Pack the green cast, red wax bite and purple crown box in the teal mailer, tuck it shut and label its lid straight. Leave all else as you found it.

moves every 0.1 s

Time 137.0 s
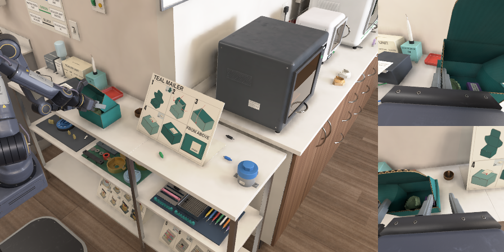C538 R393731586549562561578501437040e321635524 L360741620558526577580500440002e312649572

R516488487493495504500e558471460 L500500499
R504490496494493502500
R500492499494492501500
R501492499494491501500
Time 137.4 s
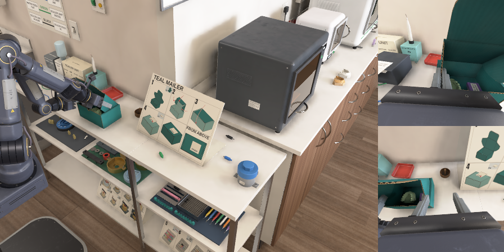C538 R400726581539572557584498445060e343625507 L360742620558526577580500440002e313649572

R501492499494491502500
R502489500495491501500
R500487501494490501500
R496488502493488501500
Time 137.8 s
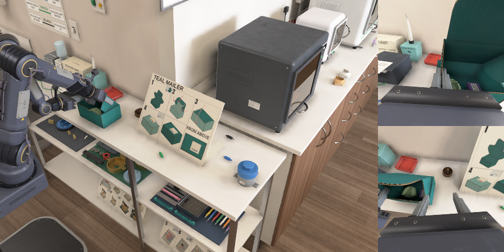C538 R401722581530578555590495457060e365626491 L360742620558526577580500440002e312649572

R495488503493488502500
R495489503493488502500
R495485504490483502500
R494479506486476503500
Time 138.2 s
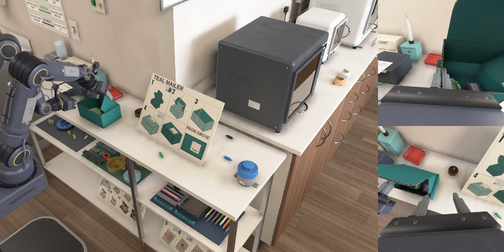C538 R400717582518585550597493477060e374629486 L360742620558526577580500440002e312649572

R492476508484471504500
R490478509484470504500
R486480514483469501500
R482482521485470497500
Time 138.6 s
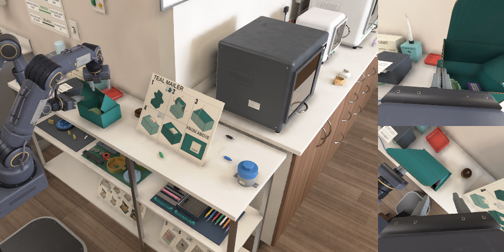C538 R396707587495595530597498523060e381635494 L360742620558526577580500440002e312649572

R475486530486470494500
R470492537487469492500
R469497540488469492500
R469500539489469492500
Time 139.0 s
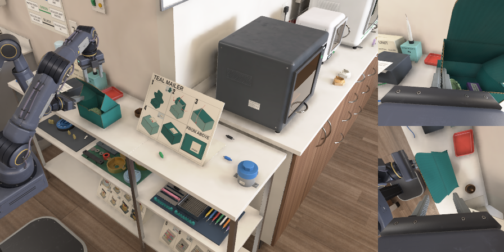C538 R385703602495600508576498565060e379644519 L360742620558526577580500440002e312649572

R476513528492478494500
R486530511496491496500
R493539498
R495543494
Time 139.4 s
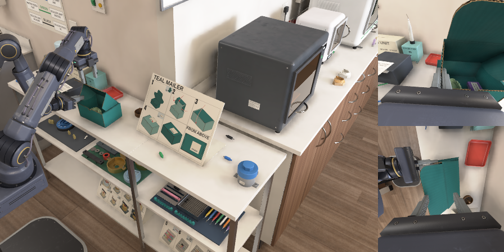C538 R377712608500600498561502579062e374651531 L360742621557526578581500441002e313649572

R499545500
R502536503502501500500
R504529506
R507524508 L500499498499501499510
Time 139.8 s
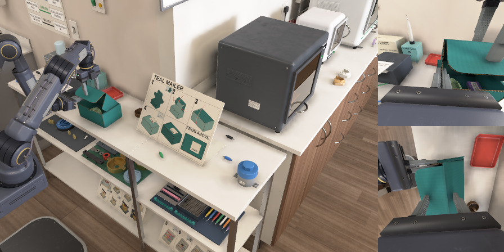C538 R377728609500600499561501579060e377655533 L360742620557526578581500441002e313650572

R506518506
R503510502
R501504499
L500498499
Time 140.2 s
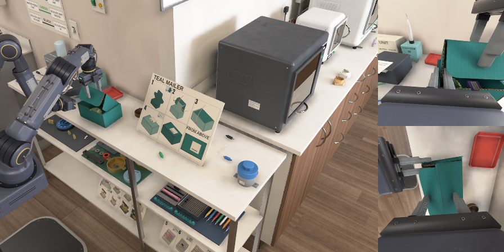C538 R379732611500600500561500579061e377657534 L360742620558526577580500440012e313650572

hold
hold
R503503501500497499490 L491494486
R506503503500495499490 L479489476
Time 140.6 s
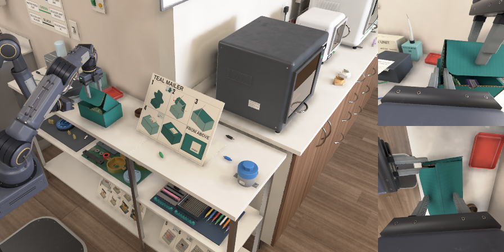C538 R379732612500600499558500581060e377657535 L357740616558526577580499440012e312649571

R505503502501496500490 L466488488
R502502500 L457491511499499499520
R500501499500500500492 L456496522493497496500
R499502498501501499500 L461500523486494492500
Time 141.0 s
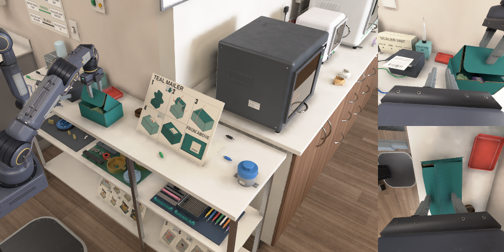C538 R380732612501600500556499583051e378658535 L340738621557529577582491443029e303643576

R498506496506501495500 L466503522481491488500
R496510493512501492500 L471505521477489484500
R495513492515500490500 L472506521475488481500
R497510493512500492500 L479504516482491485500
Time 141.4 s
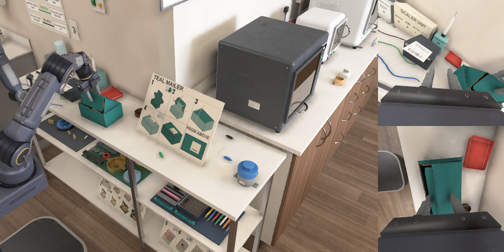C538 R379737610513598518555478580046e377650528 L328740630553541574582455465032e284639586

L491502507492496494500
hold
R500500499
hold
R500499499500500500500
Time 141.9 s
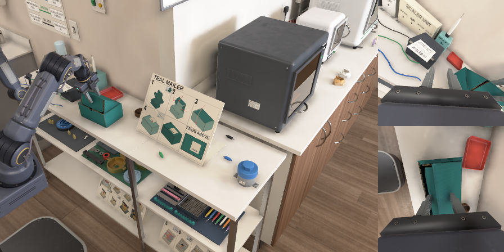C538 R379737610514597520555475580046e377648526 L327740631553543573582452468032e280639588

hold
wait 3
R498507496508500494504 L486502510488493488500
R497513493515500490508 L473505522477487476500
R495509493511499493500 L468505525476486473500
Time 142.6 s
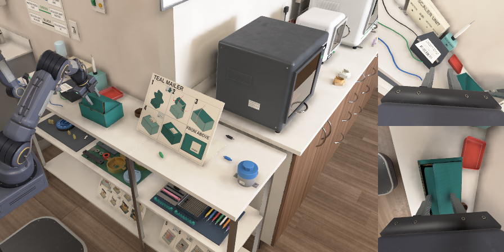C538 R379739609520594527553466578047e374645524 L323741634553545572577440480032e271639591

R497503496503500499500 L472504523478488475500
R498501496495500504500 L475504522481489475500
R496502493489500507500 L476504522483488475500
R496504492486500509500 L484505522486490479500
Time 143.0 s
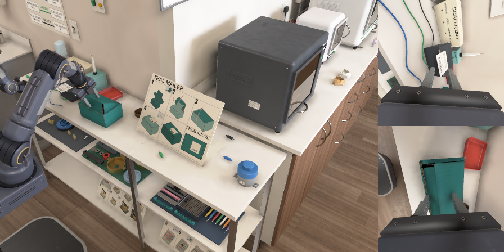C538 R377741607519595526554468578054e375645524 L310744646559545567545413520032e253643598

R496505493484500511500 L492506522489493483500
R497506495484500512500 L497505514494496490500
R498507496485500511500 L499501504
R498508496487500509500
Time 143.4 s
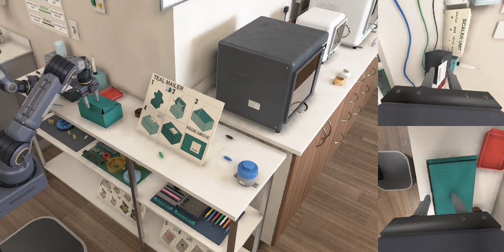C538 R376743605503600505557494582054e379654530 L308746653561543567528410532032e249647601

R498509496491500507500
R499509497495500504500
R499508497
R499506498
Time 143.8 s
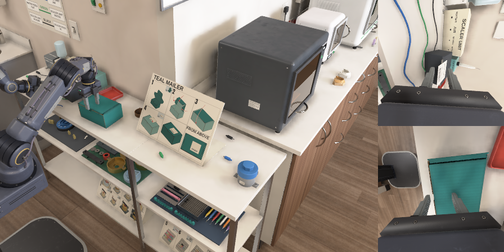C538 R375746605497600496557505582054e380659534 L308746653561543567529410532032e249647601

R499504498
hold
R500498498500499500460
R501484499500499500460
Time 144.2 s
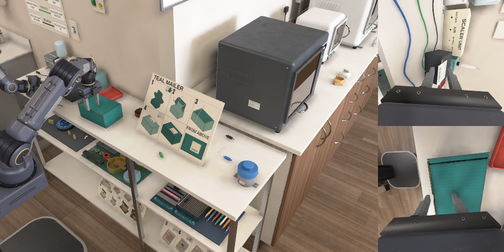C538 R375747605497600496557505582054e380659534 L308746653561543567529410532032e249647601

R504468502500500501460
R516459510503500501500
R528460518506500500500
R535462522507500500460
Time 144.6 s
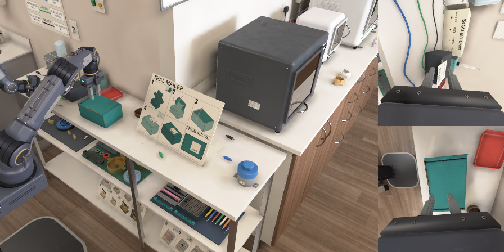C538 R382732609497600501556501583025e380657532 L308746653561543567529410532032e249647601

R533465521507500501500
R521478513505500500500
R507493503
hold
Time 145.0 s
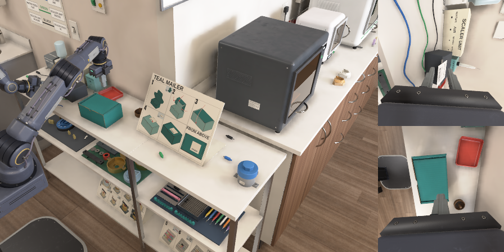C538 R391722615496600507556496583000e381659534 L308746653561543567529410532032e249647601

hold
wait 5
L501499499
hold
hold
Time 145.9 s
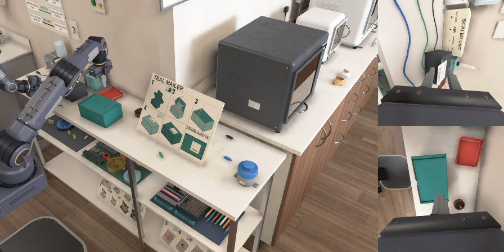C538 R391722615497600507556496583000e381659533 L308746653561543567529410532032e249647601

hold
L508505507
L516510515
L514509513
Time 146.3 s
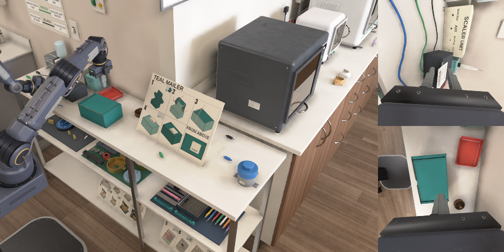C538 R391723615497600507556496583000e381659533 L313749657561543567529410532032e251650604

L507504506
R500498498 L502500501
hold
hold
L500499499500500500468
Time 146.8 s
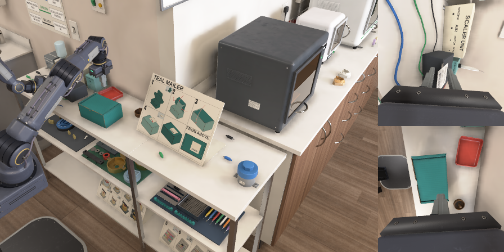C538 R392722615497600507556496583000e381659533 L314750658561543567529410532032e253651606

hold
hold
hold
hold
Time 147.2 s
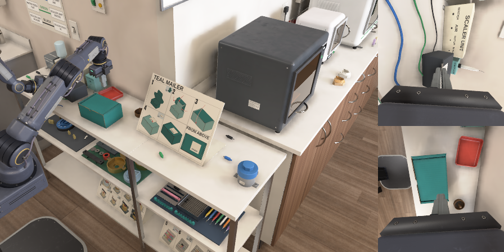C538 R392722615497600507556496583000e381659533 L314750658561543567528410532003e253651605

hold
L500501498501500501500
L500500498505500506500
L500499498509500511500e522495497
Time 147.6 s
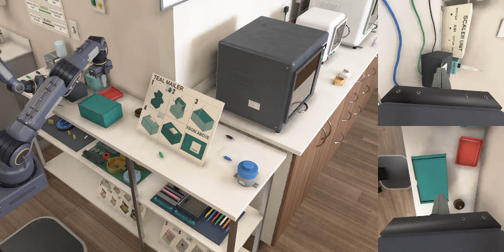C538 R391722615497600507556496583000e381659533 L314749658560542569531409528000e254651605

L500498498512500514500
L500498497512500515500
L501498497512500515500
L501498497511500514500
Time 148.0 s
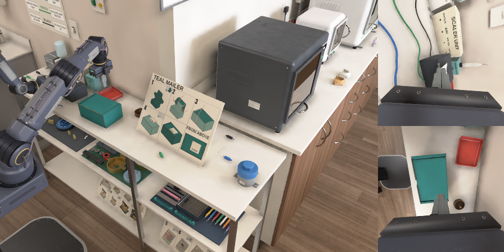C538 R392722615497600507556496583000e381659533 L314748658551540576549414512000e264649603

L500498497507500509500
L500497498
L500494498499500499500
L500491498498500497500
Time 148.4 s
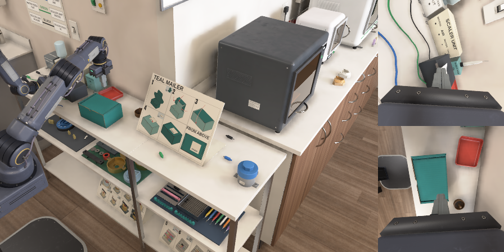C538 R392722615497600507556496583000e381659533 L314746658548539579555417508000e267648602

L499494498
hold
hold
hold
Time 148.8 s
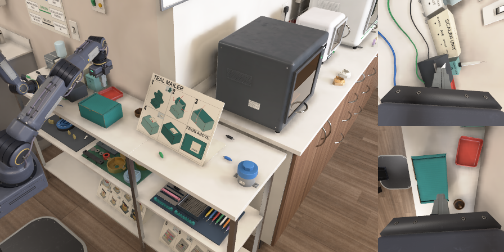C538 R392722615497600507556496583000e381659533 L314745658549539578554416509000e266647601

L504482497500500499500
L510467492499500499500
L523470482497499498500
L534482474496498497500
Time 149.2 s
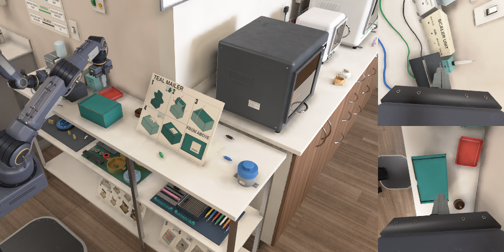C538 R391722615497600507556496583000e381659533 L319736654549540577552415511000e264640594

L540490471495497496500
L542493469494497495500
L542496469493497493500
L541498470493496492500
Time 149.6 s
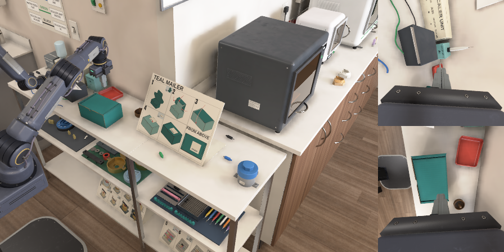C538 R392722615497600507556496583000e381659533 L337733642549543576545413521000e274637589

L541500469492496492500
L540499469492496492500
L541498468493496493500
L541499468495497495500
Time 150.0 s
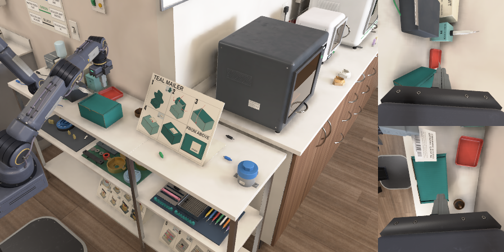C538 R392722615497600507556496583000e381659533 L352733630549546574534412532000e285638585

L540502469497498496500
L540506469498499496500
L539509470498499497500
L536510471
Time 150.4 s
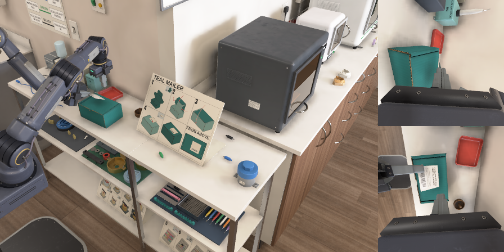C538 R392722615497600507556496583000e381659533 L372735615550547573527412538000e299643580

L522507481499500499500
hold
hold
hold
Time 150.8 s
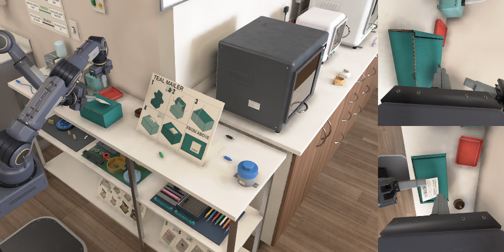C538 R392722615497600507556496583000e381659533 L378737610550547573526412539000e304645578

hold
hold
L499499500
hold
L499499500
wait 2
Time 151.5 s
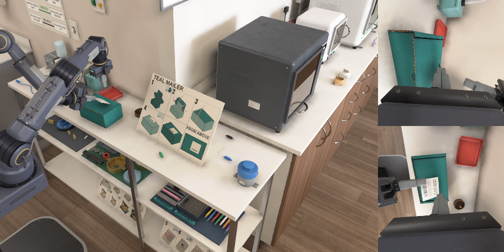C538 R392722615497600507556496583000e381659533 L378737611550547573526412539000e304645578

R495520500502500503500 L499506499
R491540501504500507500 L498513499
R491549501505500508500 L499516500e511510500
R491545501506500507500 L499514500
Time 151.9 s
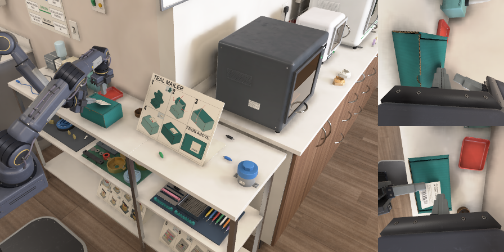C538 R389736616489599512557497582000e385663532 L377742611550547573527412539000e307648578

R493533499504500504500 L499508499
R496519499 L498502500500499500500
R498510500
R500506500 L499499499500500500512
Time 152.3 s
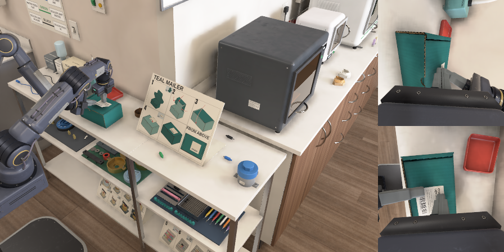C538 R387747616485598515557496582000e388666532 L377744611549547573526412539000e308650578

hold
hold
hold
R500503499500500500500
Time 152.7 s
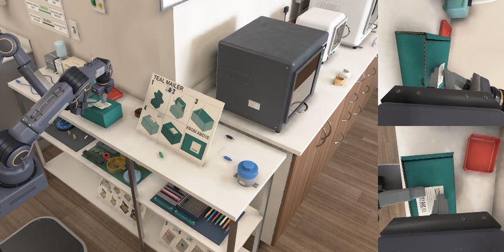C538 R387747616485598515557496582000e388666532 L377744611549547573526412539012e309650578

hold
hold
hold
L495494493
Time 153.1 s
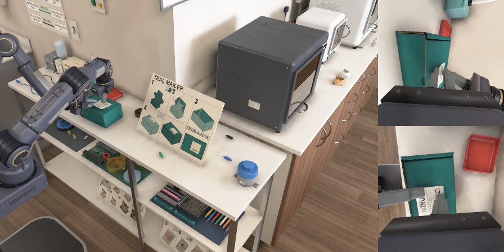C538 R387747616485598515557496582000e388666532 L377744611550547573526412539012e308650578

L489488485501500500528
L484481478
L480475478500500500500
R501499499498500498500 L471476489
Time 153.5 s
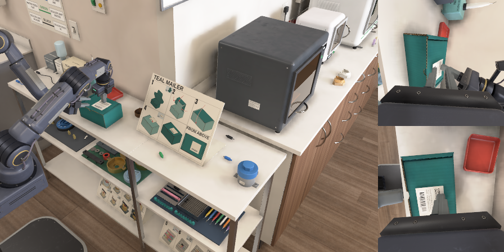C538 R387747616485598515557496582000e388666532 L371736603550547573527412538028e303642574

R501495498496500495518 L464479502
R498493497495500491500 L460483512
R495494495494500489500 L458484515
R492498495494501491500 L459486517
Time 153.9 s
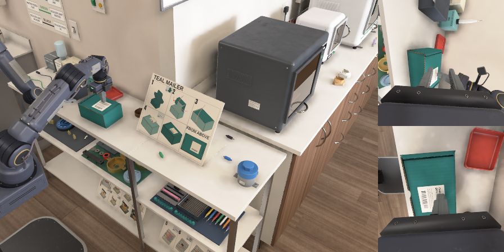C538 R387745615496600508556496583000e383664535 L355729606550547573526412539040e287634575

R492502496495501493500 L461487517
R495507497 L477492509
R498510498 L492496502
hold
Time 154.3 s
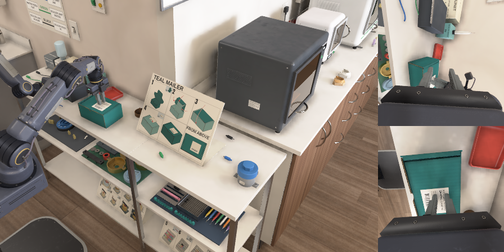C538 R385747614502600504557496582018e380664537 L344725611550547573526412539040e276630576

L500500499
R499499497
R497495494
R493495489
